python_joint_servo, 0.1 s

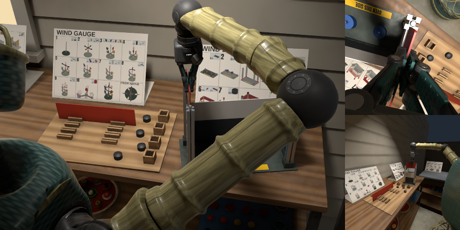R joints 134 40 65 106 123 88 27, 666 -140 328, -1 0 -100, -50 86 0, 2. Torso joints 516. Base. Camera -322 -611 1040, 70 38 -61, 45 -89 -3
arm.servo_j([2.331, 0.696, 1.142, 1.844, 2.144, 1.528, 0.479])
arm.gripper.move(0.002)
torso.move(0.516)
base.move(0.000, 0.000, 0.000)

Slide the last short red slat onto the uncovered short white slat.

arm.servo_j([2.310, 0.704, 1.124, 1.874, 2.118, 1.491, 0.491])
arm.gripper.move(0.000)
